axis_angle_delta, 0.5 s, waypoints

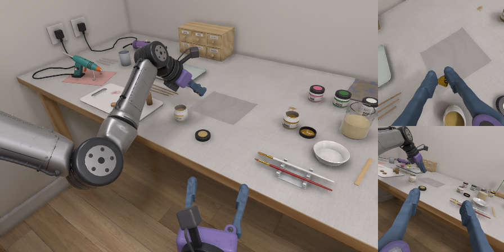R 530 169 111, 38 93 0, 93 -38 0, 78. L 575 600 82, 64 31 -71, 43 -90 0, 15. Camera 453 -128 490, 9 79 -60, 99 -15 -5

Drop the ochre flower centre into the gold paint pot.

right position: 0.0 0.0 0.0; rotation: -0.34 0.80 -0.49 0.2
left position: -6.5 -3.2 -1.3; rotation: -0.07 0.03 -1.00 6.2; gripper: 1.3
